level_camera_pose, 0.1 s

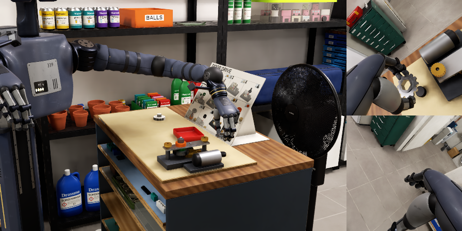R -373 284 909, 0 100 0, 82 0 -58, 96, tips 15 -12 123, 21 106 124, 4 106 125, -13 107 122, -28 104 102. L 182 495 1399, 1 100 0, -42 0 91, 42, tips 15 -18 124, 24 -76 125, 6 -75 125, -10 -43 56, -22 -42 51. Base. Camera 590, 0 29 96, 100 0 0
R407571477500600500582500442096t500500500i500500500m500500500r500500500l500500500 L546624600501600500458500591042t500500500i500500500m500500500r500500500l500500500 B500500500

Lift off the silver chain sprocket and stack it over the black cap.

L546625600501600500458500591027t501488498i499508499m500506499l501500500
